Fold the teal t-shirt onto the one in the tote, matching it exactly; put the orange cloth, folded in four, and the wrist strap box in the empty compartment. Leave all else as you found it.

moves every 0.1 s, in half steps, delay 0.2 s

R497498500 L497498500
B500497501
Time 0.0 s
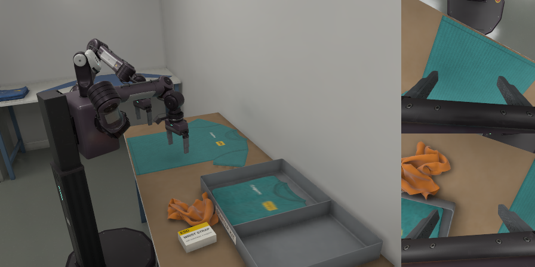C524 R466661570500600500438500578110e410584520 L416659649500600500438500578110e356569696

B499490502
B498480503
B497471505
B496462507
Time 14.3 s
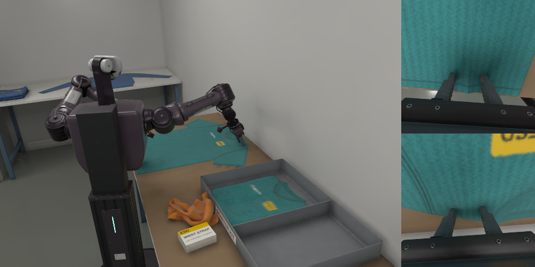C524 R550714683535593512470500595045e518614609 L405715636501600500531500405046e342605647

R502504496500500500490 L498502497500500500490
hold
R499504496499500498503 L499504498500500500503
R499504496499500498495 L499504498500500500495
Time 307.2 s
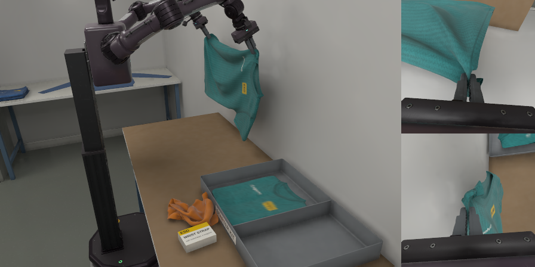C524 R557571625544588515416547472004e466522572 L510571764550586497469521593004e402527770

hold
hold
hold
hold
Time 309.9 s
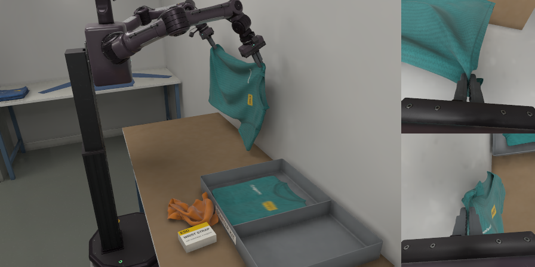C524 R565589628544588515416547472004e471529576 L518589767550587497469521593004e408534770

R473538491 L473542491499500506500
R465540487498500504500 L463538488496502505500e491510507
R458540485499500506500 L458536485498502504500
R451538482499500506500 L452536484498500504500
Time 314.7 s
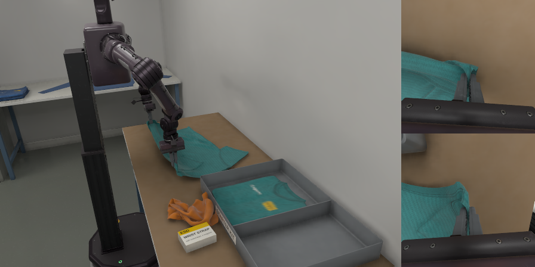C524 R456695591503600501405503468004e446569538 L409695730509598481469521593004e369569781

R455538484500500503500 L456536486500500503500e501526494
R455536484 L455536484500500503500e501524494
R456534486e491522502 L456534486
R462530487 L462530487
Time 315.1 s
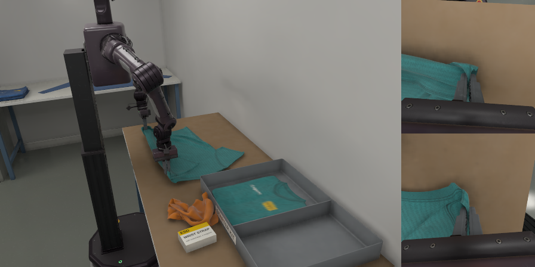C524 R447703588501600500405501468004e446573539 L400703727507598480469521593004e370574781

R466524489 L467524490
R475518491 L474518492e494516495
R482512494 L481512495e489512496
R490506497 L490506497
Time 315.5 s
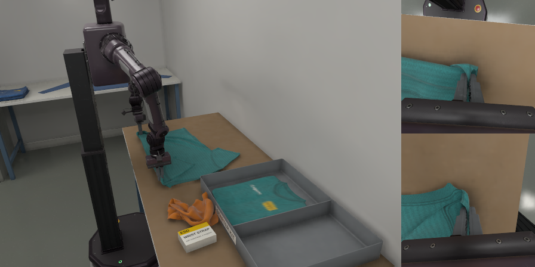C524 R439710585501600500405501468004e445577540 L393710725506598480469521593004e371579779

hold
hold
hold
L497498500
R496498498498500501524 L496498501500500500524
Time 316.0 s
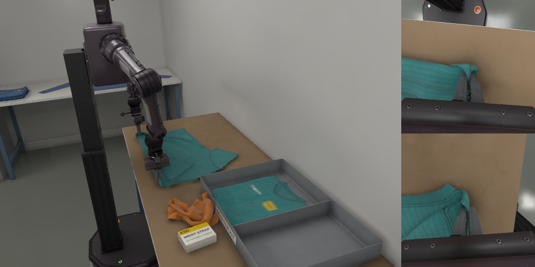C524 R438711585501600500405501468004e445579540 L391711724507598480469521593004e370580779

R493496498 L495498504
R493496498500500500530 L494496505500500500530
R492496496 L492496506
R490494497501500502519 L493494508500500500522
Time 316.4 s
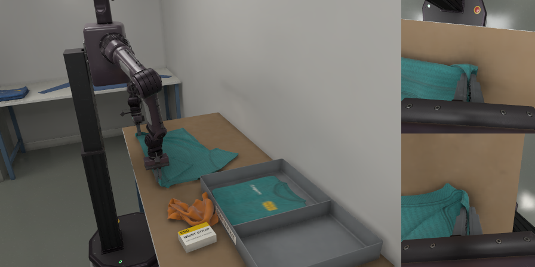C524 R437711584500600499405500468012e444579540 L391711725506598480469521593009e369580779

R489492499 L493494508
R489492499500500500500 L495492509
R490490497 L493490508
R492490496 L495490506
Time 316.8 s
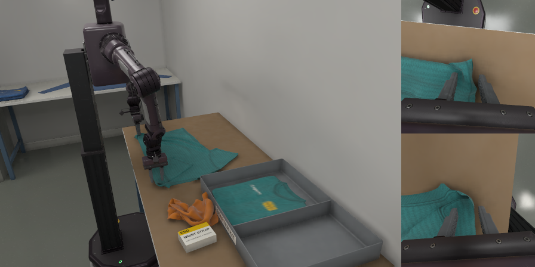C524 R436709584500600500405500468038e443577539 L389710726506598480469521593038e368578779

L497494502
R497498500500500500503 L497498500499500498503
hold
hold
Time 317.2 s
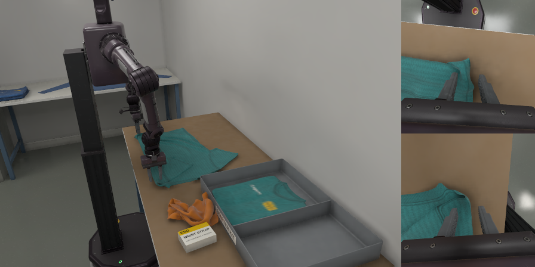C524 R434708583500600500405500468038e442576538 L389708728506598480469521593038e366576780

hold
hold
hold
hold
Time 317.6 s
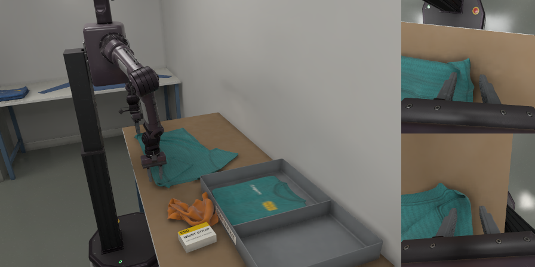C524 R434708583500600500405500468041e442576538 L389708728507598480469521593041e366576780

hold
L500498500
hold
L500500500
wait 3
R499486498 L499486498
R499472498500500500503 L499472498500500500503
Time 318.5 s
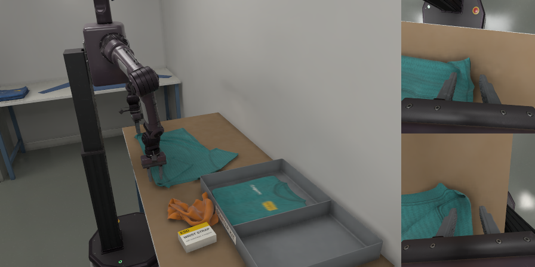C524 R435708584500600500405500468041e442576538 L389708728507598480469521593041e366576780

R499458498 L498456501
R498446501502500499504 L498446501500502500504
R497444500 L499444498502508499500
R500446500 L499446498502514499500
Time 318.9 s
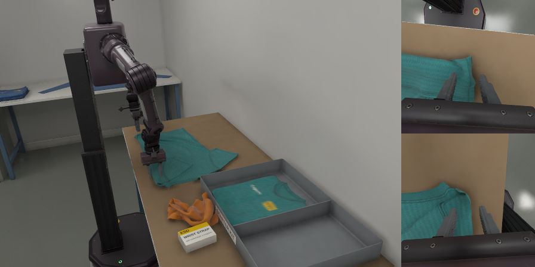C524 R435702583500600500405500468041e440572535 L389702728507598480469521593041e362572780

R501450502 L500450500503522500500
R504452505 L501454502504526499500
R505454506 L504454502503528498500
R508456507 L504454499503528498500
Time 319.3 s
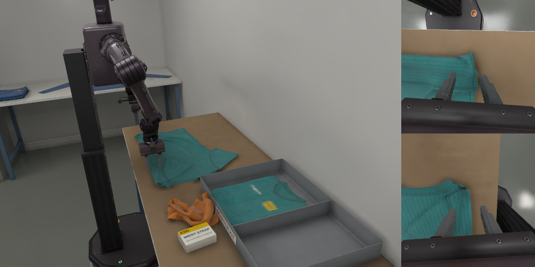C524 R435690584500600500405500468045e433564530 L389690728505598481479520596045e355564780

R508456507 L507456499504526499500
R510456510 L508458501504526499500
R514458512 L511458501503528498500
R515460513 L513460500503528498500
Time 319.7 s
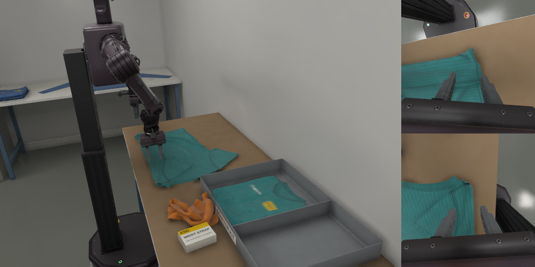C524 R437680585500600500405500468045e427559528 L390680728503598483500517598045e351559779

R519460515 L514460499504528499500
R521462517500500500503 L514462502504528499503
R522464518 L517464502503528498500
R523464520 L518464501503526498500
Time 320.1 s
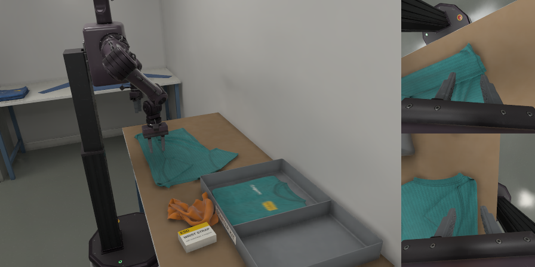C524 R440671588500600500405500468045e426557528 L394671728501599485521514597045e349557779

R524464522 L521466501504526499500
R527466522 L523468500504528499500
R530470525 L526468500504528499500
R532472525 L526470500503528498500
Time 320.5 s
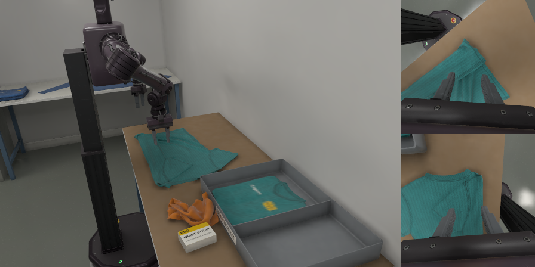C524 R446663593500600500405500468048e429558529 L398663729499599488541511590048e350557779

R534472527 L527474502503528498500
R535472529 L528474501504526499500
R537476532 L530476502504526499500
R540478532 L532478503503528498500
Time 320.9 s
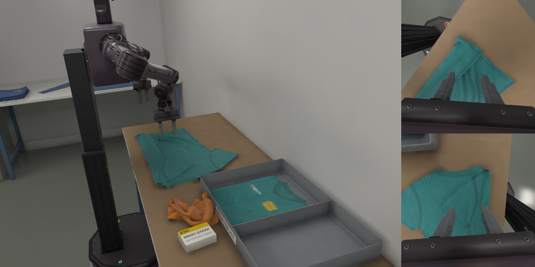C524 R454656598500600500405500468048e436561532 L404657729498600491560508580048e355559781

R540480532 L534480501503528498500
R543482535e550502535 L534482501504528499500
R544484537e552496538 L537484502506528498500e551502506
R547486537e552490541 L538486501503528498500e545502503
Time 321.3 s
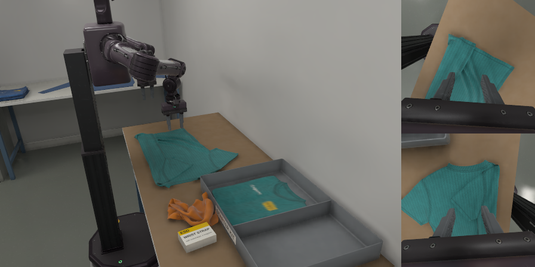C524 R463651606500600500405500468048e446563537 L412652729498600494575505565048e362561782

R548488539e552482543 L540488502503526498500e544508498
R548490539500500500503e548476546 L538492501504526499500e548508500
R543492535e542476544 L537494502503524498500e544498498
R537494532e535478539 L531496501503520498500e536490500
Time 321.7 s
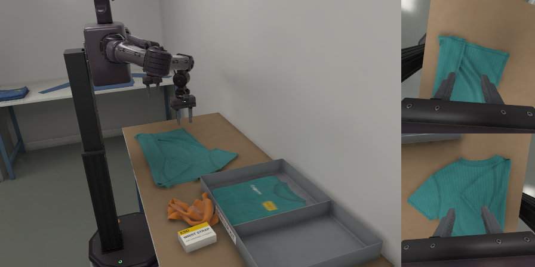C524 R474649614500600500405500468048e457560546 L421649730499600497588502548048e372563782

R528496523e523480533 L523496500503516498500e529494498
R519498515e518488524 L516498501502510499500e522494498
L507498499500504500500
L499498498500502500500
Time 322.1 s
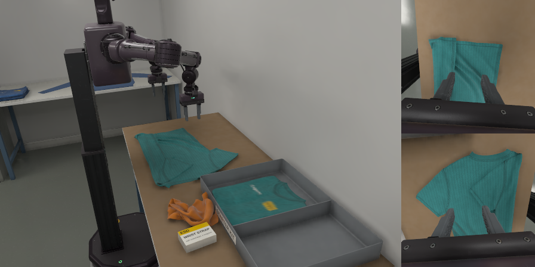C524 R482648621500600500405500468051e464555554 L428648730500600500594500533048e380562782

R497500500
hold
L499500498
R499506498e501508502 L500508500e504510499
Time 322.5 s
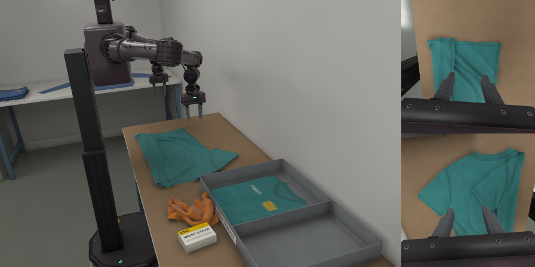C524 R484648622500600500405500468051e465555555 L429648730500600500595500531048e381561782

R499522498e501522502 L498522501e504524499
R499536498e501538502 L497536500e503538500
R497546500e502548503 L499546498e504548499
R497554500e502550503 L499554498e504550499
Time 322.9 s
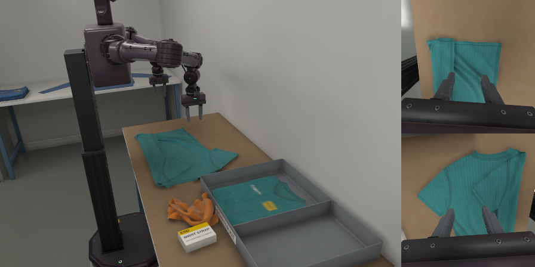C524 R484650622500600500405500468051e465557555 L430650731499600500595501531048e382564782

R497550500e504546505 L497550500e504546499
R499542498e502542503 L497544500e503542500
R499540498e501544502 L499542498e503544500
R497542500e501544502 L497542500e504544499
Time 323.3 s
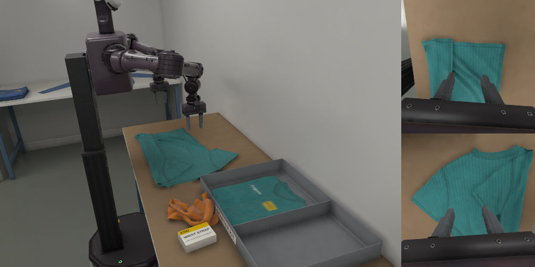C524 R484661622500600500405500468051e466568556 L430662730499600500595501531048e382574782

R497540500e502542503 L497538500e503544500
R499530498e501538502 L499530498e503540500
R499516498e500524500 L499516498e504524499
hold
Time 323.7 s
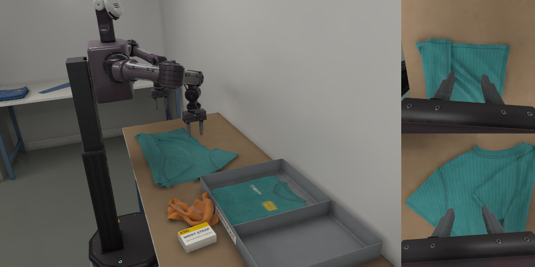C524 R484671622500600500405500468051e466577556 L430671731500600500595500531048e382584782

hold
hold
R497500500
L497500500
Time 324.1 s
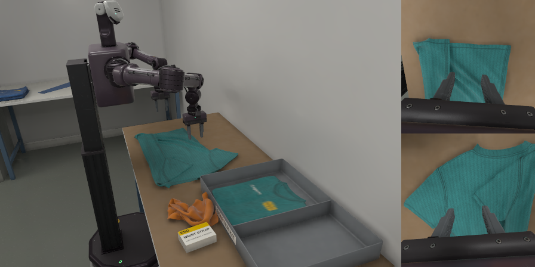C524 R484673622500600500405500468051e465580555 L430673730500600500595500531048e382586782

R501502502499498498500 L498502501
R507504502500494497500 L501504502
R512508506499488496500 L506508505
R519510508496482495500 L511510507
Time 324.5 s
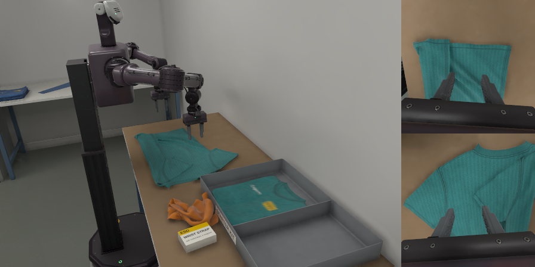C524 R484673623501600500406501467051e466580556 L430674731500600500595500531048e381587782

R527514512496476495500 L513514507
R532516515498472494503 L517516509
R534518517497470492500 L519518511501500502500
R534518517497470492504 L517518512
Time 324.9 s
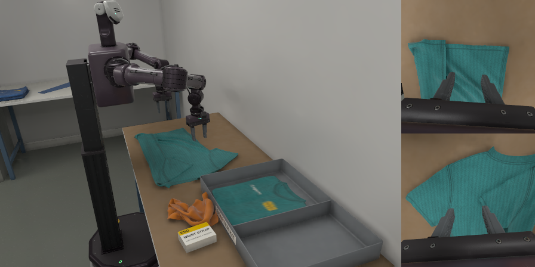C524 R490676625504600498412503453051e468581559 L433676732499600500595501531048e383587782

R535516516497470492500 L517516512498500501500e516496498
R534516514497470492505 L519516511498500501497e516500498
R534518517497470492500 L519516511e518504496
R534518517497470492500 L517518509
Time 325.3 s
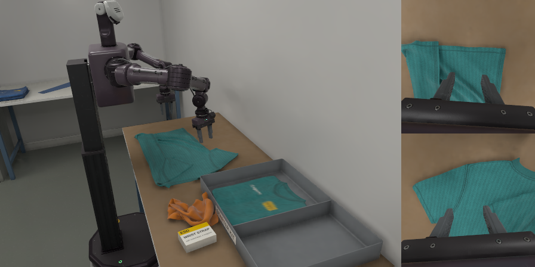C524 R498680629510599497426505433056e472582565 L437680735498600500595502531048e386588781

R535516516498468491500 L519516511
R535516516498468491500 L516518511
R535516516497470492503 L517518509500500500500
R534516517497470492500 L519516511
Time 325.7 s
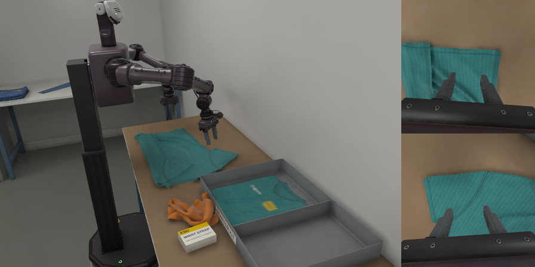C524 R506684633516599498444507417056e474583571 L442685738497600500595503531045e389589780

R534518517497470492500e511500530 L517516512498500501500
R534518517497470492500 L516518511
R535516519497470492500 L517518509500500500497
R534516517497470492503 L519516511
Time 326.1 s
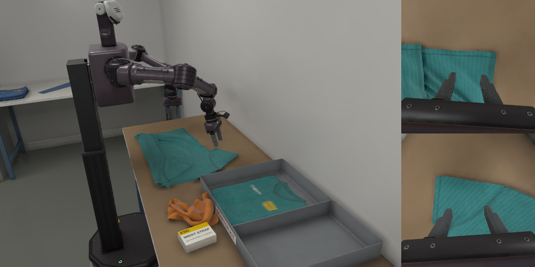C524 R514689637522598499465507406059e476583576 L446689740497600499595504531045e392590780

R532516515497470492500 L519516511501500502500
R532516515497470492500 L517516509
R535516516499470493500 L517516509
R536516517499470493500 L519516511500498500500
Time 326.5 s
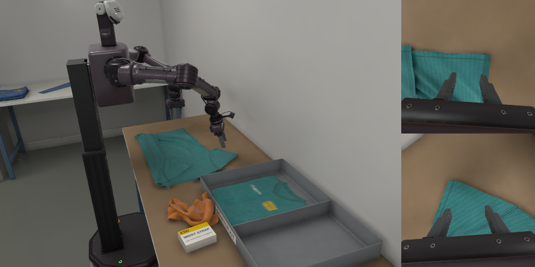C524 R522693641526596502488505401062e478584582 L450693743496600499595505531042e395592778

R534516517497470492500 L517516512
R533516520497470492503 L519516511498500501500
R531516517497472492500 L516516511498500501497
R525512513498476494500e501522517 L513514507
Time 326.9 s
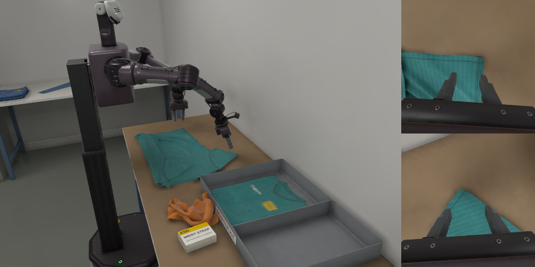C524 R530697645530595506512503401062e479586586 L455697746495600499595505532042e399594777

R520508510499480496500e500520513 L509510505
R514506505499486496500e499518508 L507506502
R507502502499492496500e500512510 L504502502
hold
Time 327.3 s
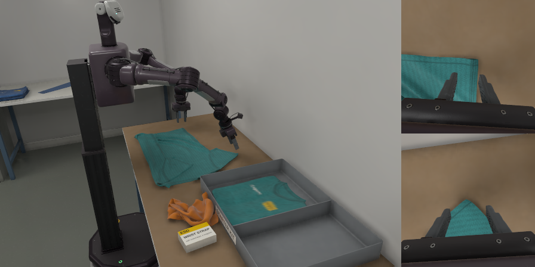C524 R536700648532594510529500404065e479589590 L458700748494600498595506532039e402595775

hold
R497500500
hold
hold
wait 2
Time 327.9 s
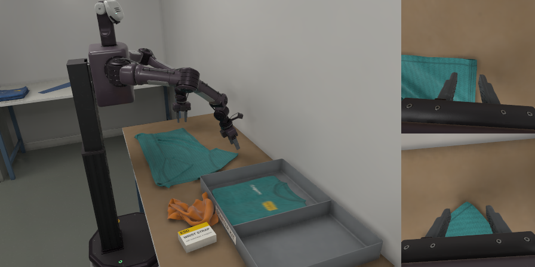C524 R537700649533594511531500405065e479590591 L458700748495600498595506532039e402595775

hold
L498498497
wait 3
R499504498 L499504498
R497510500500500503503 L500510500
R497518502 L498516501
R498522504500500503505 L498524501
R498530504 L498530501
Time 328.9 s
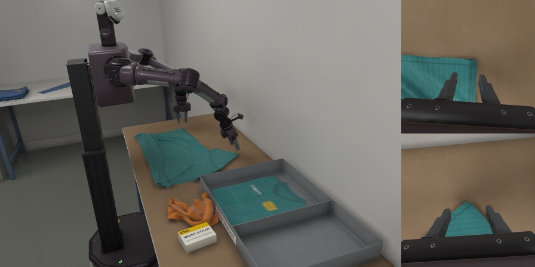C524 R536702649533594510531500405065e479591591 L458702748495600498595506532039e403596775

R498532504500500503500 L500534500
R500530503 L501530502
R498526504500500503500 L500526500
R497518502 L500518500500502500500
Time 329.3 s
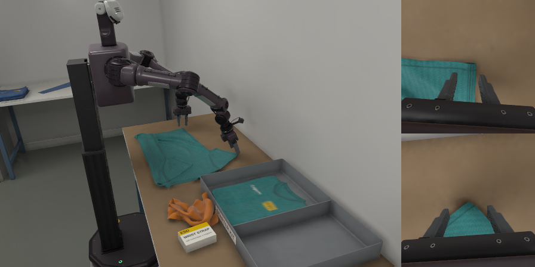C524 R537708650530595510531500405070e479596596 L459708749494600498595506532039e404599773

R498512501500498500503 L498514501
hold
hold
hold
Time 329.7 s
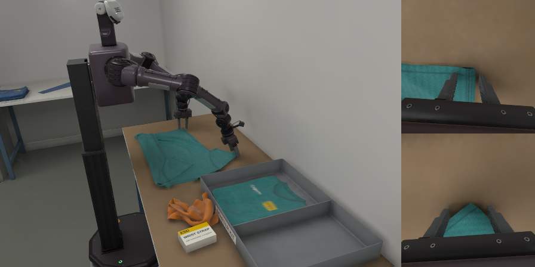C524 R537713651529595510532500405070e478599599 L459713749494600498595506531039e406601772

hold
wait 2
L499500498
R499500498
R499502498 L498502497
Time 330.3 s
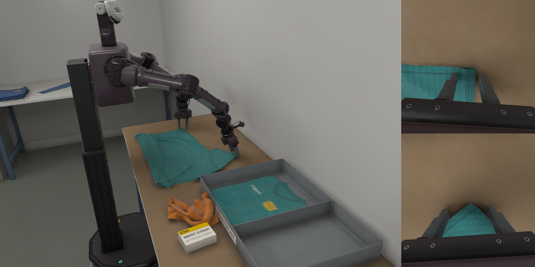C524 R537713651529595510532500405073e478599599 L459713749494600498595506531039e406601772

L498502497
L497502500
L497502500
R499500498 L498504497
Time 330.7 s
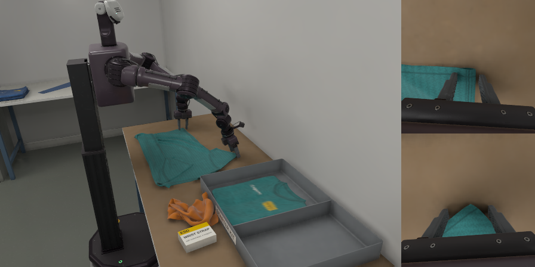C524 R537714651529595510532500405073e478600599 L459714749494600498595506531039e406602772

R499502498 L498504497
R499504498
L497504500
R499500498
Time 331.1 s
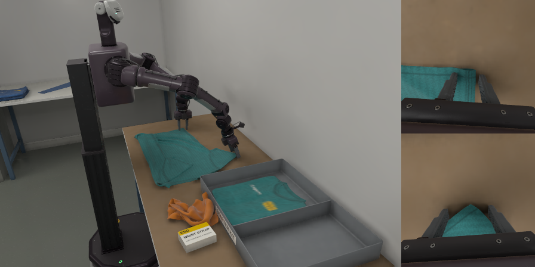C524 R537714651529595510532500405073e478600600 L459715749494600498595506531039e406602771

R500500500
R500502500500500500490 L496502498501500502496
hold
R499502498500500500481 L495504496498500501491
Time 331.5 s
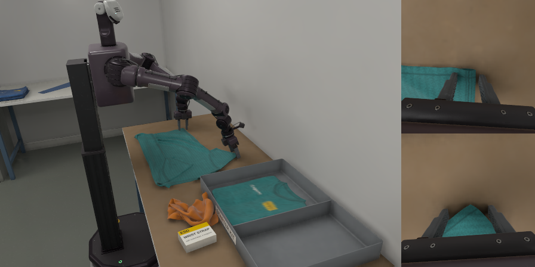C524 R537714651529595510532500405073e478601600 L459715749495600498595506531039e406602771

L492504496
R499502496500500500490 L490502497500500503490
L490502497
R500502497500500500490 L493502498500500503492
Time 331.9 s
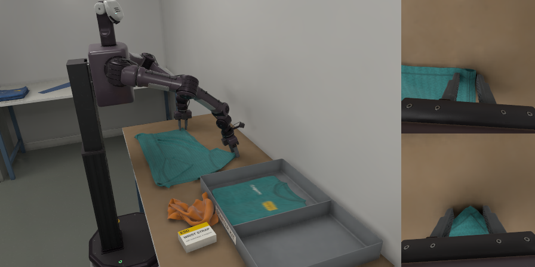C524 R537714651529595510532500405047e478601601 L459715749494600498595506531026e406602771

L492502496
R499504496500502500490 L496504498500500503497
R499504496502502499490 L495504496498500504500
R499504496500500500490 L496502498498498504495
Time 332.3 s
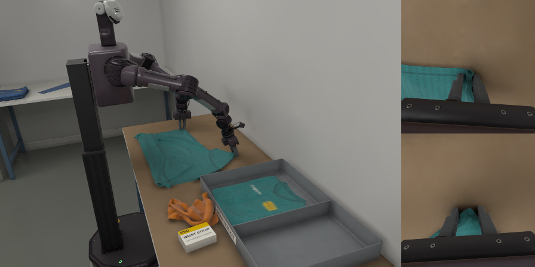C524 R537714651529595510532500405029e477601601 L457715748492600498595508531015e406602771

R499504496500500500490 L493504498
R497504500500500500492 L496504498500500503497
L495502496499500506500
R498504501500500500495 L496504498498500507500
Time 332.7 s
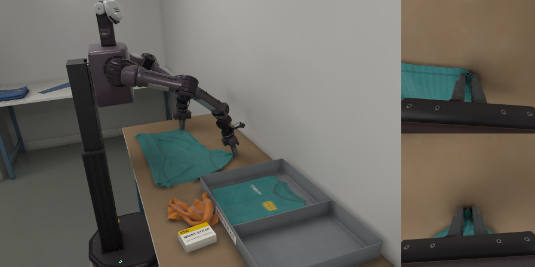C524 R537714651529595510531500405009e477601601 L457715748490599497594511532006e407603771

L493504498
L493502498498500504500
R499502498
hold
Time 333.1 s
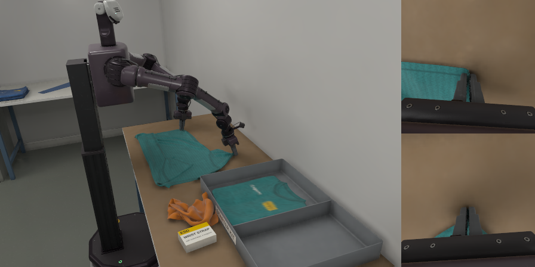C524 R537714651529595509531500405003e477601601 L456715748486599496594515531005e409603770

hold
hold
L497504500
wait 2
R497498500 L497498500
R499494498 L500492500502500499500
R500488500 L504484502
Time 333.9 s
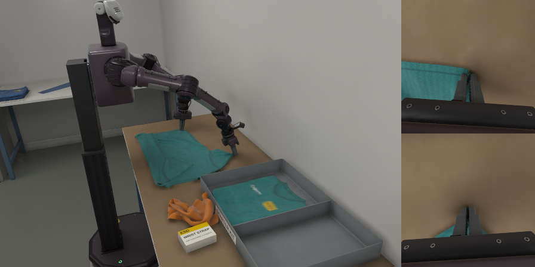C524 R537714651529595509531500405003e478601601 L456715748485599495594516531005e409603769

R500482500 L505480504500500497500
R499480498 L511482504500500497495
R500482497 L516486508
R502486496 L522490508
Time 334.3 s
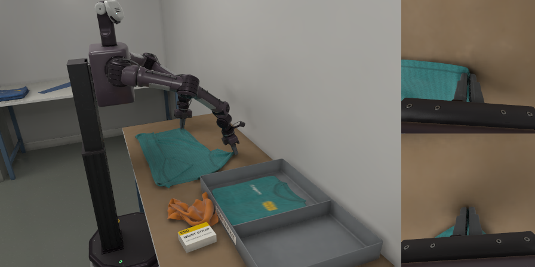C524 R538713651529595509532500405003e478599600 L457712749486599495594515531004e408602770

R502486496 L526492510
R502488496 L526494510
R502490496 L523494507
R499494496 L518496506
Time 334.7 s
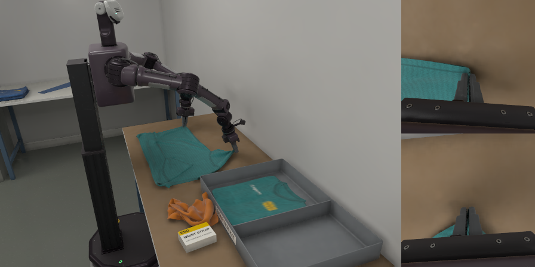C524 R538709651529595510532500405003e478597598 L462710751486599496594514531003e411601769

L514498505
L507498502502500499500
hold
hold
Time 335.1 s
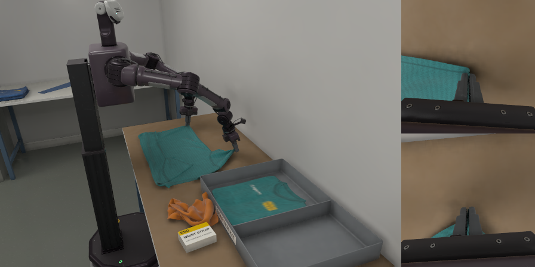C524 R539708650529595509531500405003e478597598 L467710753486599496594514531003e414601767

hold
R496496498
R495490496 L496496498
R491482495502500499500 L496494498500500497500
R484474492 L495490496501500494500
